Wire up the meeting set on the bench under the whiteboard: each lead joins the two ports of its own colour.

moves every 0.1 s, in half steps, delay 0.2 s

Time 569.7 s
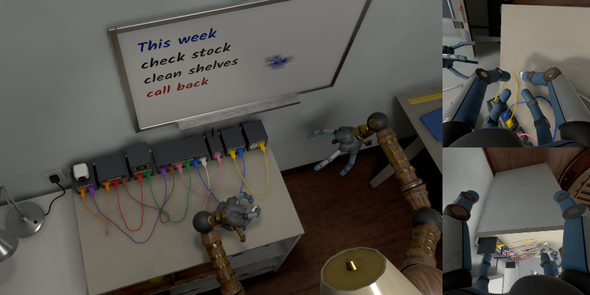C561 R634915472450587493449465422195t500390679i609500679m500609679r391500679e704867378 L552925410567561542502555417042t500531679i531500679m500469679r469500679e544918291

L524528512500498503500
L510524507
L502516501
L500510497
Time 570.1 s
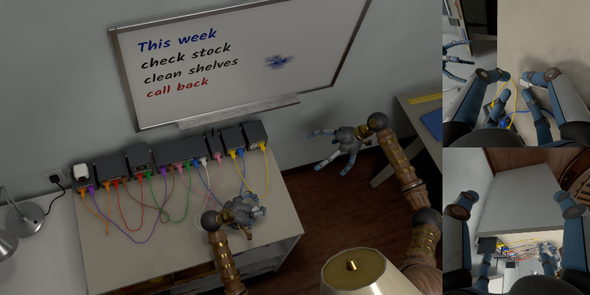C561 R634915472450587493449465422195t500390679i609500679m500609679r391500679e704867378 L556931413565562543502555417042t500531679i531500679m500469679r469500679e545918290

Lt500498500i497500500m500503500r503501500
Lt500493501i492500500m500508500r508502500
L498506499t500500501i497500499m500503499r502502499
Lt500496498i491500496m500509496r508501496
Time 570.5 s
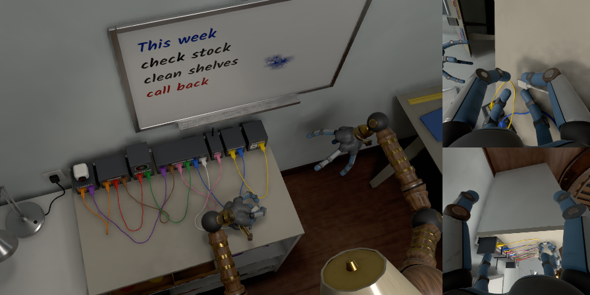C561 R634915472450587493449465422195t500390679i609500679m500609679r391500679e704867379 L556931413565562543502556417032t500525678i527500679m500473679r474499679e544919289

L500504497t500494496i487500494m500513494r512502494
Lt500492496i487500494m500513494r512502495
hold
Lt500496498i498500499m500502499r506505497
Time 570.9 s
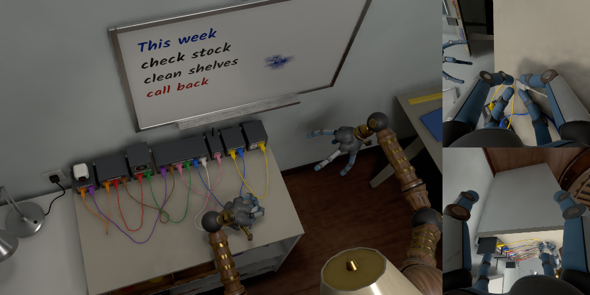C561 R634915472450587493449465422195t500390679i609500679m500609679r391500679e704867378 L556932413565562543502555417018t500522676i516500674m500484674r479496676e544919288

Lt500499500i505500503m500495503r500507500
Li507500504m500493504r499507501
hold
L500494497i502500501m500498501r503506499
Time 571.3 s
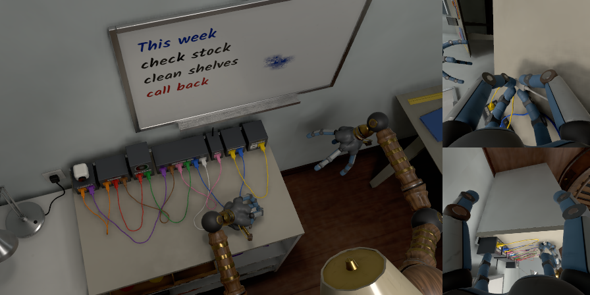C561 R634915472450587493449465422195t500390679i609500679m500609679r391500679e704867378 L556932413565562543502556417021t500522677i518500675m500482675r478497677e544919288

L497488498i499500499m500501499r505506498
L498480499i500500499m500500499r504505498
L500474497t500498499i501500500m500499500r503504498
L500472497
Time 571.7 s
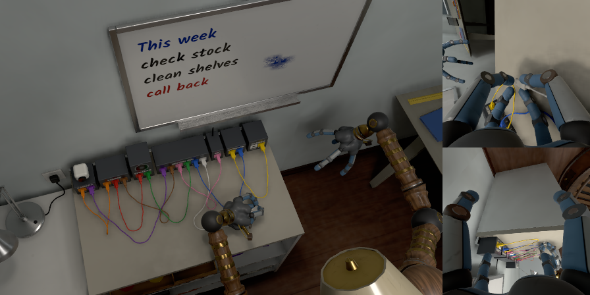C561 R634915472450587493449465422195t500390679i609500679m500609679r391500679e704867378 L556930413565562543502555417022t500523677i518500675m500482675r477499678e545918289

L500474497
L500482497
L500492497
hold
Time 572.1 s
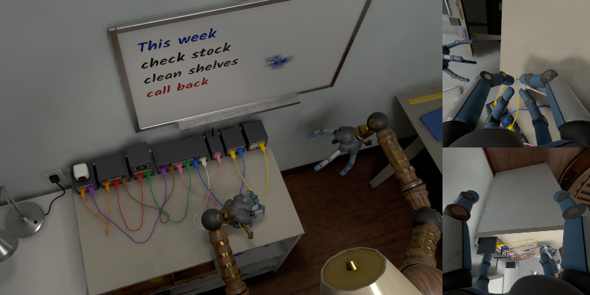C561 R634915472450586493449465422195t500390679i609500679m500609679r391500679e704867378 L556925413565562543502555417024t500524677i519500675m500480676r477499678e546918291

L498498499501500498500
hold
hold
L502484511500490500500m500501500
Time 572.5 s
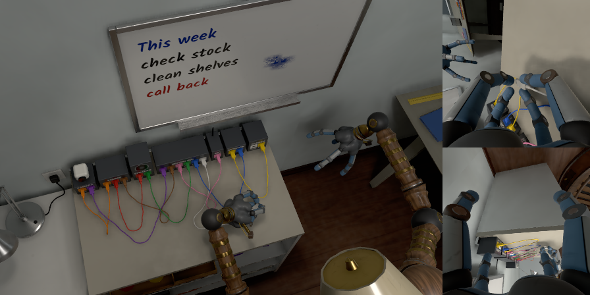C561 R634915472450587493449465422195t500390679i609500679m500609679r391500679e704867378 L556925413566562543503556417024t500524677i519500675m500480676r477499678e546918292

L505468528500478500500t500497499i499500500r504504498
L508470537500472500500r505504498e528494509
L509480543500468497500t500496498e529494503
L508488545501466498500t500495498i497500499m500503499r507504497e524496500
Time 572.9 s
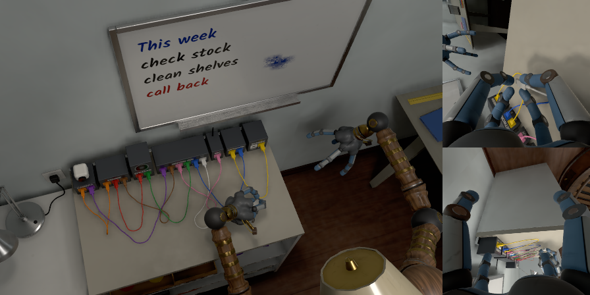C561 R634915472450587493449465422195t500390679i609500679m500609679r391500679e704867378 L557920419559562552514555418023t500524678i519500676m500481676r477499678e550917293

L507490546501464498500t500494497i496500498m500504498r508504496
L508492547501464498500t500493497i494500497m500506497r510504495
L508494547500464500500t500492496i494500497m500506497r511504494
L508496547500464500500t500491496i494500497m500506497r513505494
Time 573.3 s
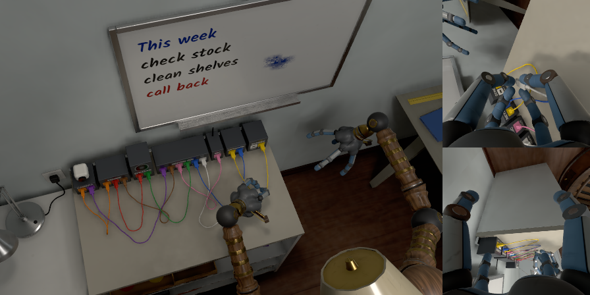C561 R634915472450587493449465422195t500390679i609500679m500609679r391500679e704867379 L559918432542561567538554425017t500522677i514500673m500486673r478498677e555916293

L507498549503466500500t500492496r513506494
L507500549503466500500t500491496i496500498m500504498r513508494
L509500550503464500500r512509494e558474518
L511502551501464498500
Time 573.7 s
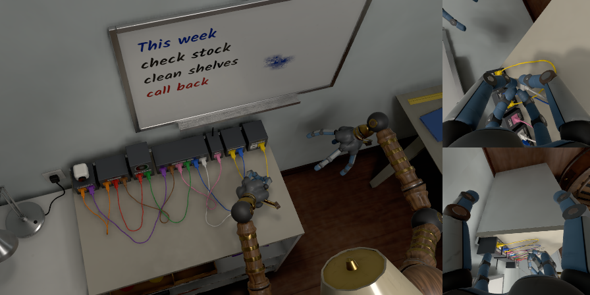C561 R634915472450587493449465422195t500390679i609500679m500609679r391500679e704867379 L559918444524561576557554438012t500521677i511501672m499489672r480496677e563913295

L508504552500464500500
L507506553502464501500
L508506555503464500500t500490495r511510494
L505510555501466498500
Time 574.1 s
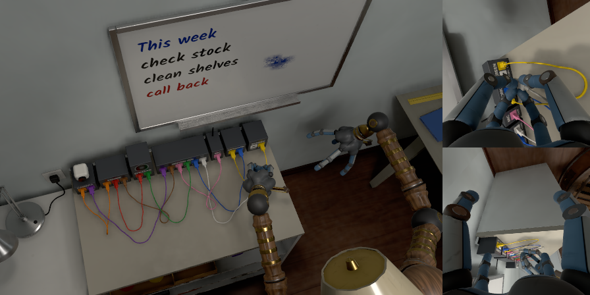C561 R634915472450587493449465422195t500390679i609500679m500609679r391500679e704867378 L561919457504560580572554456012t500521677i510502672m499490672r480496677e577906301

L505512552500470500500
L503512541502478501500
L499512529502488501500
L499508516500494500500
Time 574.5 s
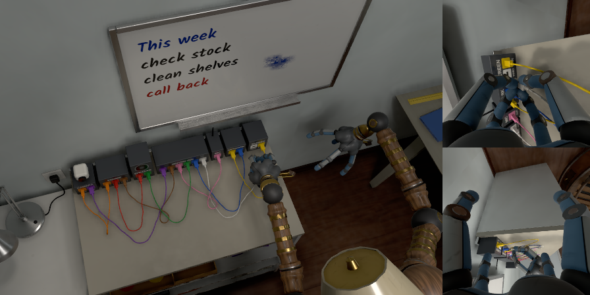C561 R634915472450587493449465422195t500390679i609500679m500609679r391500679e704867378 L561922467489560579579554471011t500521677i510502672m499490672r480496677e587896309

L499504509500496500500t500493496i500498500m501500500r508511496
L498502503t501494497i502498501m501498501r506511497
Lt500497499i507498504m501493504r501508500
Lt501496498
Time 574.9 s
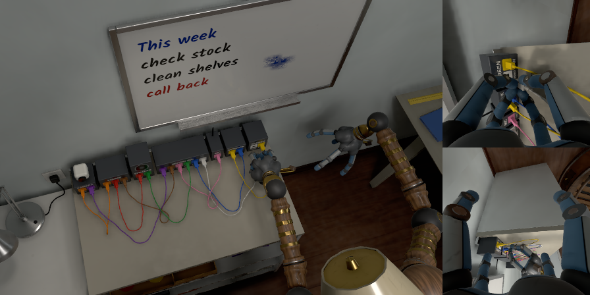C561 R634915472450587493449465422195t500390679i609500679m500609679r391500679e704867378 L561924470487560579580554473013t500521677i512501672m499488672r479497677e588894312

Lm501496502r503507498
Lr505505498
hold
L499498502500498500500
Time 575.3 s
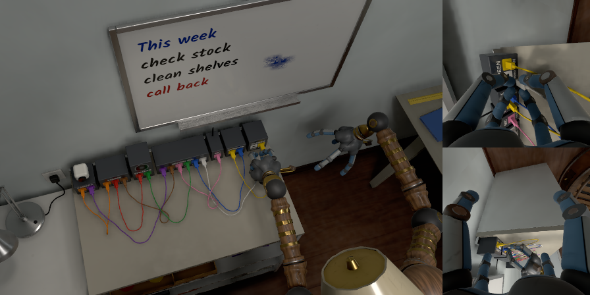C561 R634915472450587493449465422195t500390679i609500679m500609679r391500679e704867378 L561924470487560579580554473018t500521677i517500675m500483675r476498679e588894312

L495498514500496503500t500497498r507505496
L493498527499492504500
L493500531499492504500
L492496529500494503500i499500499r507505496e508470537
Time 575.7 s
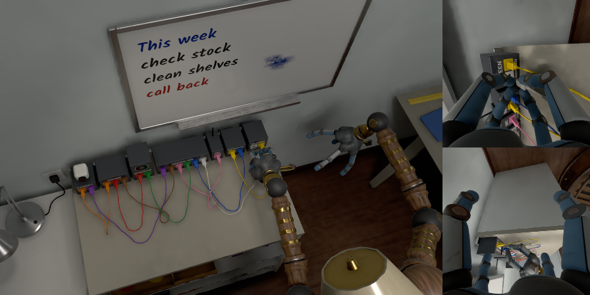C561 R634915472450587493449465422195t500390679i609500679m500609679r391500679e704867378 L560924474482560578580555476019t500522677i517500675m500483675r477498678e589891315

L493498517t500495498i497500499m500502499r509505496e505478528
L494496508t500494497i496500498m500504498r511505495
L496498502t500496498i501500500m500499500r505505497
Lm500498501r505506498
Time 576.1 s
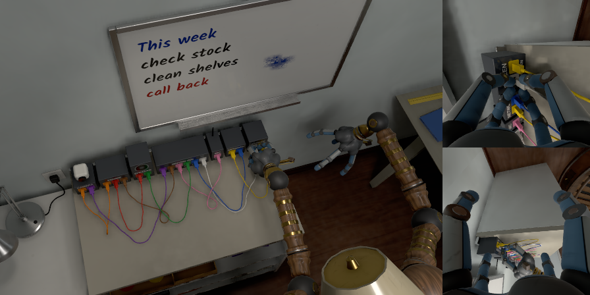C561 R634915472450587493449465422195t500390679i609500679m500609679r391500679e704867378 L558924478480560578579556477018t500522677i515500674m500485674r478498678e590887320

Lr504506498
hold
L498496499
hold
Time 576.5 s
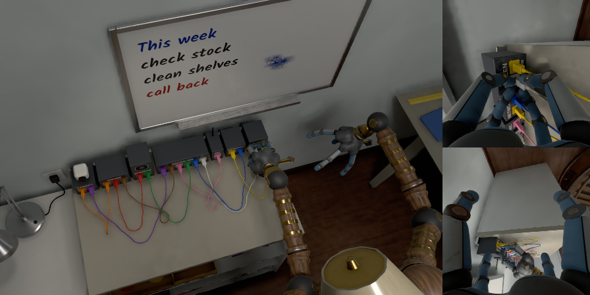C561 R634915472450587493449465422195t500390679i609500679m500609679r391500679e704867378 L558924479480560578579556477019t500522677i517500675m500483675r477498678e590887320

L500498497
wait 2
L497496498
L497496500
L496496502
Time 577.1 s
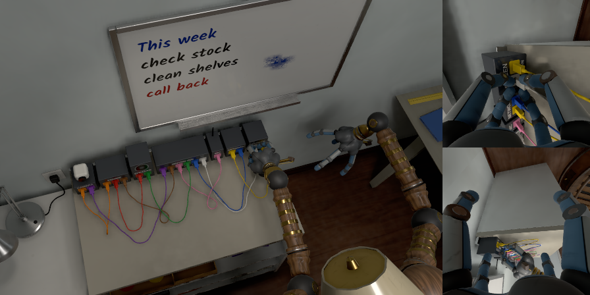C561 R634915472450587493449465422195t500390679i609500679m500609679r391500679e704867378 L558924479480560578579556477019t500522677i517500675m500483675r477498678e590887321

L496498502
L496498502
hold
L497498500i498500499m500502499r508505496
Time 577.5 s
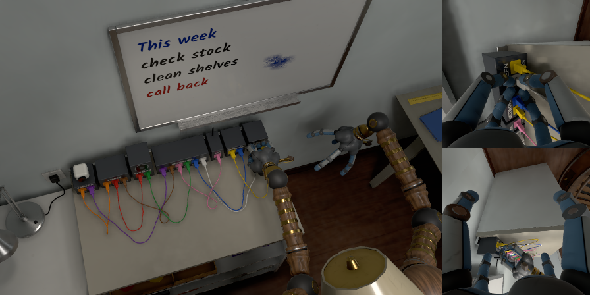C561 R634915472450587493449465422195t500390679i609500679m500609679r391500679e704867378 L558924479480560578579556477019t500522677i517500675m500483675r477499678e590887321

L497498500t500494497i496500498m500504498r510505495
L497498500503502500500i495500498m500505497r512505494
Lt501492496i494500497m500506497r514506493
L497498500500500500500t501491496i495500497m500505497r515506492
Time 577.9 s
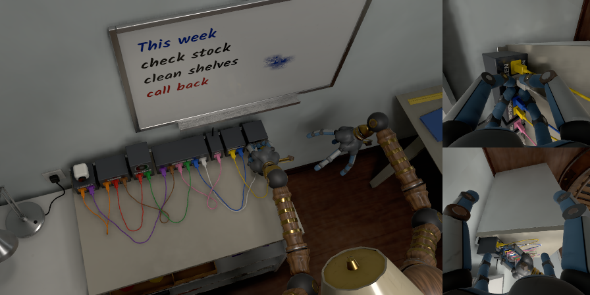C561 R634915472450586493449465422195t500390679i609500679m500609679r391500679e704867378 L558924480481559578580556477016t500522677i514500673m500486674r477499678e590887321

Li495500497m500505497r515506492
hold
Lm501503499
L497498500500500503500
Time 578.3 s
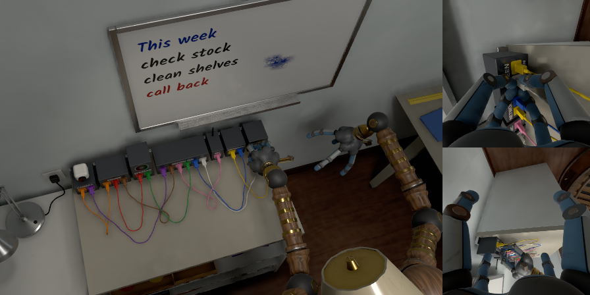C561 R634915472450587493449465422195t500390679i609500679m500609679r391500679e704867378 L558924480481560578580556477012t500521677i510501672m498490671r479497677e590887322

L497498500501500506500
L497498500502500501500
L496498499502500494500t501491495i498499499r514508493
L494498501
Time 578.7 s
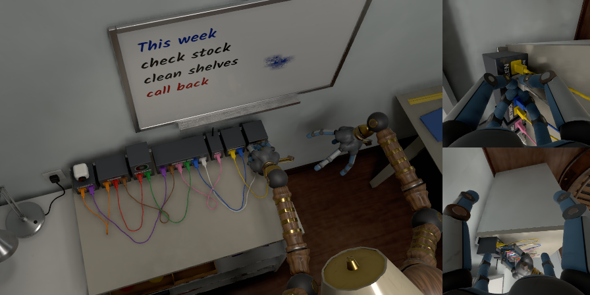C561 R634915472450587493449465422195t500390679i609500679m500609679r391500679e704867378 L558923480480559578579557477012t500521677i510501671m498490672r479497677e590887322

L496500502499500504500
hold
L498498503502500501500
hold
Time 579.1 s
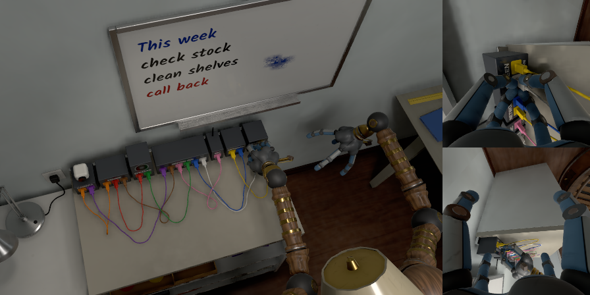C561 R634915472450587493449465422195t500390679i609500679m500609679r391500679e704867378 L558924480480560578579557476011t500521677i510502672m498490672r479497677e590886322

hold
L496500502t501492496r513509493
hold
hold
